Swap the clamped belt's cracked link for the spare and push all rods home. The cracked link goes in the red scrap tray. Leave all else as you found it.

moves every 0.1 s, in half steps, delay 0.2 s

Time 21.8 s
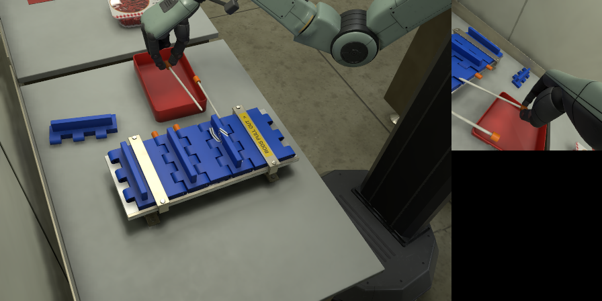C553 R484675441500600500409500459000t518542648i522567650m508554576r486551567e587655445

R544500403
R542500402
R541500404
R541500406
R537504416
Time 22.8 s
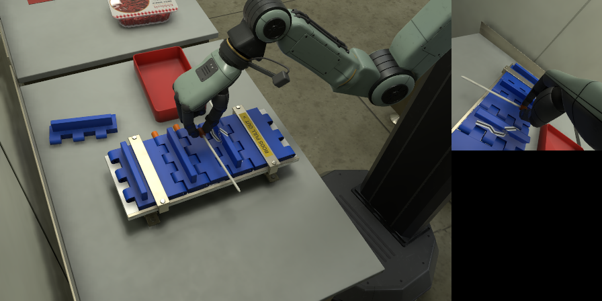C553 R504678395499600502408500460000t519541648i522567650m508554576r486551567e604663427

R500520498504500503500
hold
hold
Rt503514496i502486495
Rt501505499i501495499
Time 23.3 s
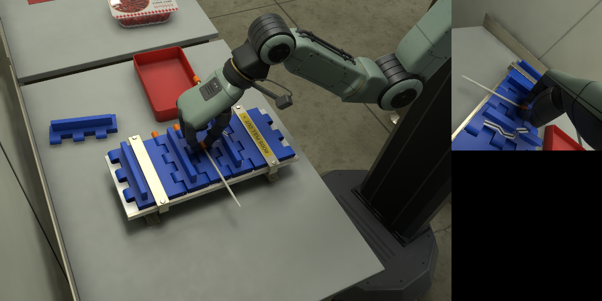C553 R504684394497600506409500459000t519541648i522567650m508554576r486551567e606664427

Rt500499500i500501500
hold
Ri500501500
Rt501500500i500501500
Rt500498500i499503500
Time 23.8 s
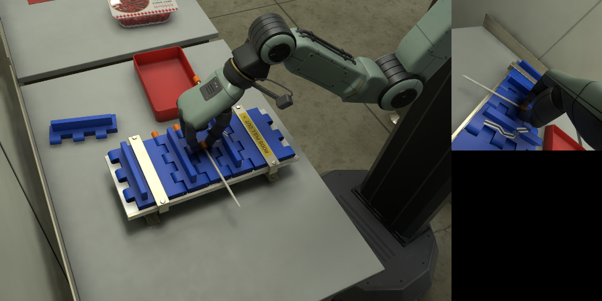C553 R504684394497600506409500459003t518539649i522568651m508554576r486551567e606664427

Rt501494499i499510499m500499503r500499504
Rt501491500i498513499m500497505r500498506
Rt501494500i499513499m500499509r500499506
Rt500499500i499504500m499501506r500499507
Rt500502500i500500501m500500504r500499506
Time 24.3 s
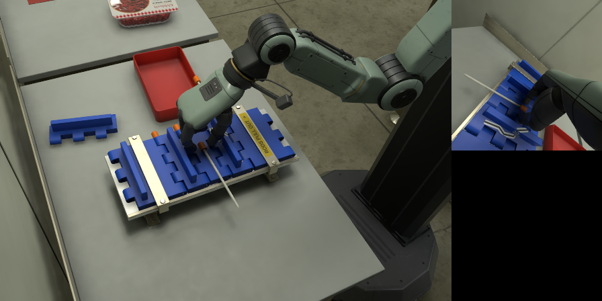C553 R504684394497600506409500459016t519531648i520580649m509551582r487550573e606664427

Ri500498501m500500503r500499505
hold
Ri500498500m500500503
Ri500498500
R500496500m499501502
R500484500
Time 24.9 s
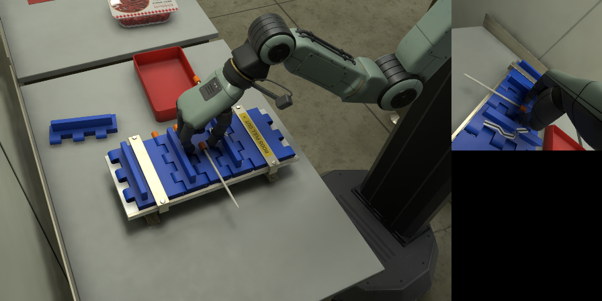C553 R504684394497600506409500459014t520533648i520579650m508552588r487548579e606664427

R502468500
R506456501
R515452505
R537466511494498497500
R552488514491496494500
